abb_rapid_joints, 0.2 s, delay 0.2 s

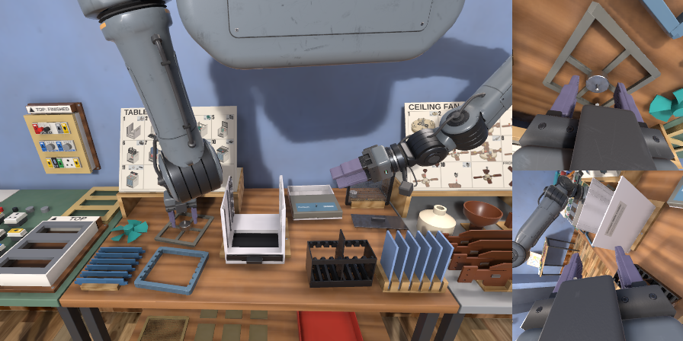R joints 38 76 -121 122 21 15 77, 189 -167 261, 30 85 -43, 47 -53 -71, 56. L joints -3 -12 13 77 19 -60 153, 406 262 38, 17 2 -98, -9 100 0, 59. Torso joints 681. Base. Camera -417 140 608, 89 -14 -44, -17 -99 -3
T_ROB_R: MoveAbsJ [37.8,76.1,-121.5,121.7,21.0,15.5,76.7], vmax, fine, tool0;
T_ROB_R: g_MoveTo 56.0;
T_ROB_L: MoveAbsJ [-3.4,-11.9,12.8,77.2,18.7,-59.9,153.4], vmax, fine, tool0;
T_ROB_L: g_MoveTo 59.1;
Set_torso [681.3];
Set_base [0.0,0.0,0.0];

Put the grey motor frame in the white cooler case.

T_ROB_R: MoveAbsJ [37.8,76.2,-121.5,121.7,21.0,15.5,76.7], vmax, fine, tool0;
T_ROB_L: MoveAbsJ [-2.2,-11.4,13.5,73.4,16.7,-57.2,155.2], vmax, fine, tool0;
